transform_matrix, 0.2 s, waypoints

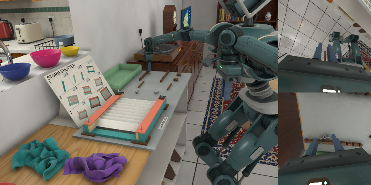R 414 -674 57, 0 0 -100, 11 99 0, 46. L 255 330 253, 0 0 -100, -8 -100 0, 18. Base. Camera 613 1101 616, -6 -92 -39, -100 8 -5
right matrix: -0.994 0.107 -0.002 0.414 0.107 0.994 0.000 -0.674 0.002 0.000 -1.000 0.057; gripper: 0.046
left matrix: 0.997 -0.076 -0.002 0.255 -0.076 -0.997 -0.003 0.330 -0.002 0.003 -1.000 0.253; gripper: 0.018
base: 0.000 0.000 0.000

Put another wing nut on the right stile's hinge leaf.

right matrix: -0.995 0.100 -0.002 0.414 0.100 0.995 0.000 -0.674 0.002 0.000 -1.000 0.043
left matrix: 0.997 -0.077 -0.002 0.255 -0.077 -0.997 -0.003 0.330 -0.002 0.003 -1.000 0.253
